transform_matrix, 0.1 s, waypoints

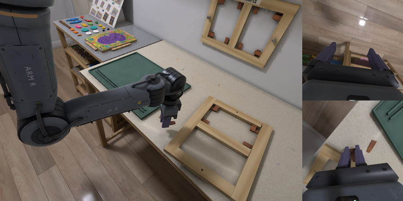R 322 -331 854, 0 0 -100, 63 78 0, 18. L 61 269 694, 0 0 -100, 0 100 0, 94. Base. Camera -62 -555 1395, 57 44 -69, 66 -75 6
right matrix: -0.778 0.628 -0.001 0.322 0.628 0.778 0.000 -0.331 0.001 0.000 -1.000 0.854; gripper: 0.018
left matrix: -1.000 0.000 0.001 0.061 0.000 1.000 0.000 0.269 -0.001 0.000 -1.000 0.694; gripper: 0.094
base: 0.000 0.000 0.000

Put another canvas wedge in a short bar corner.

right matrix: -0.677 0.736 -0.001 0.322 0.736 0.677 0.002 -0.379 0.002 0.001 -1.000 0.854; gripper: 0.017
left matrix: -1.000 0.000 0.000 0.061 0.000 1.000 0.000 0.269 0.000 0.000 -1.000 0.694
